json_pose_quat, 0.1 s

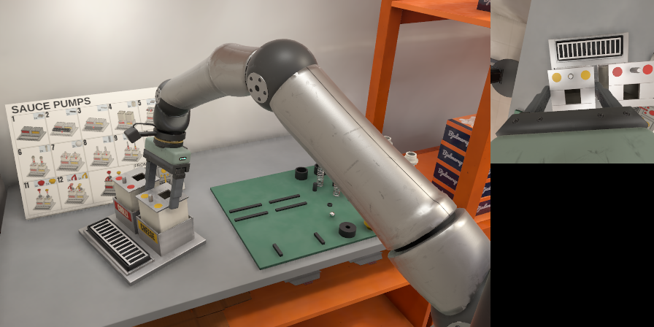R 640 262 936, -10 24 -97, 93 38 0, 86. Camera -176 382 1458, 81 -32 -48, -37 -93 -1
{"arm": {"position": [0.640, 0.262, 0.936], "rotation": [0.110, -0.554, -0.822, -0.073], "gripper": 0.086}}

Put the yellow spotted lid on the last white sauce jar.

{"arm": {"gripper": 0.096}}
